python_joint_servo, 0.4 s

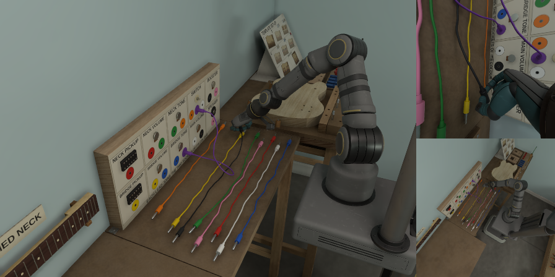R joints 67 36 38 114 2 -3 -87, 491 -241 58, 20 -53 -82, 86 49 -11, 3, tips 15 27 90, 15 47 92, 5 37 53. Torso joints 589. Base. Camera 65 917 797, 37 -76 -53, -90 -43 -2
arm.servo_j([1.163, 0.623, 0.661, 1.993, 0.041, -0.048, -1.525])
arm.gripper.move(0.003)
arm.move_thumb(0.015, 0.027, 0.090)
arm.move_index(0.015, 0.047, 0.092)
arm.move_middle(0.005, 0.037, 0.053)
torso.move(0.589)
base.move(0.000, 0.000, 0.000)

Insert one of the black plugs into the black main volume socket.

arm.servo_j([1.289, 0.763, 0.877, 1.805, -0.101, 0.306, -1.744])
arm.gripper.move(0.001)
arm.move_thumb(0.017, 0.043, 0.081)
arm.move_index(0.019, 0.031, 0.080)
